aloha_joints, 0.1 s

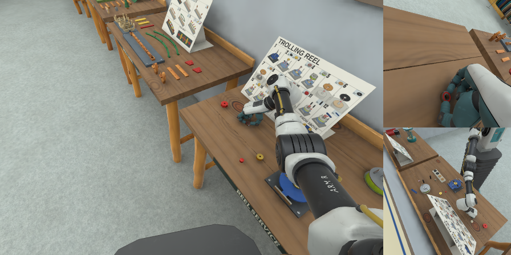R joints 50 24 40 51 -84 -80, 577 -369 847, 0 0 -100, 50 87 0, 8, tips 17 30 106, 18 62 108, 7 44 67, -10 41 60, -21 41 54. Torso joints 385. Base. Camera 77 -18 1483, 63 -11 -77, -18 -98 0
[0.877, 0.413, 0.694, 0.894, -1.463, -1.394, 0.08, 0.017, 0.030, 0.106, 0.018, 0.062, 0.108, 0.007, 0.044, 0.067, -0.010, 0.041, 0.060, -0.021, 0.041, 0.054, 0.385, 0.000, 0.000, 0.000]

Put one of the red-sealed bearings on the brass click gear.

[0.854, 0.421, 0.767, 0.903, -1.494, -1.353, 0.07, 0.017, 0.030, 0.105, 0.018, 0.060, 0.107, 0.007, 0.044, 0.066, -0.010, 0.042, 0.059, -0.021, 0.040, 0.054, 0.385, 0.000, 0.000, 0.000]
